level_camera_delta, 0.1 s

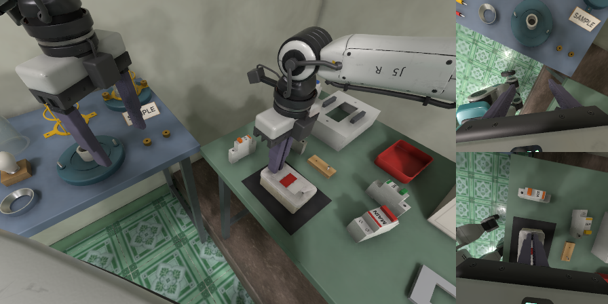R 112 396 314, 0 100 1, 80 0 60, 5. L -196 280 283, 1 100 0, 35 -1 94, 90. Base. Head 21 48. Camera 458, 0 74 67, 100 0 0

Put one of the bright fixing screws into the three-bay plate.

R500500500500500500512 B500500500
